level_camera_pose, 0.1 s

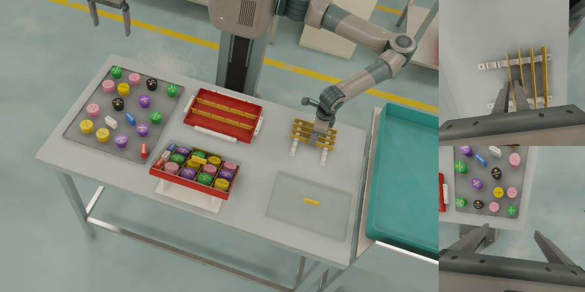R -344 1043 1294, 0 100 0, -94 0 33, 128. L 482 1255 934, 0 100 0, 31 0 95, 15. Base. Camera 1277, 7 81 58, 100 -8 0
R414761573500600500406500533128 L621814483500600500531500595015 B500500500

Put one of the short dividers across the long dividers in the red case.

R414761574 L621814483500600500531500595000
